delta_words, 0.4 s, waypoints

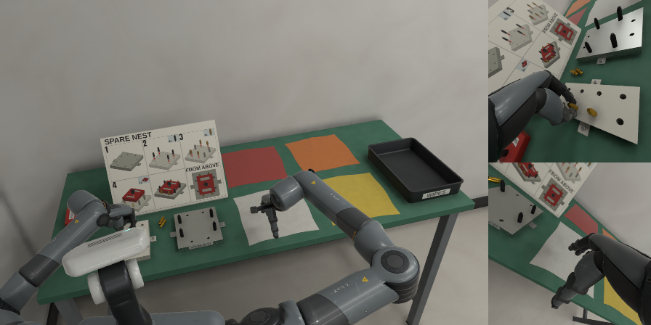R 38 858 887, 0 100 0, -19 0 98, 96, tips 17 -13 122, 29 106 123, 6 107 125, -18 107 121. L -447 920 931, 0 100 0, -52 -1 -86, 0, tips 15 -34 123, 24 -56 125, 6 -44 67, -13 -41 59. Base. Camera 1778, -3 58 82, 100 6 0

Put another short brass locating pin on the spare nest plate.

R right 0 L up 14t503490497i499510496m500500497r500500499
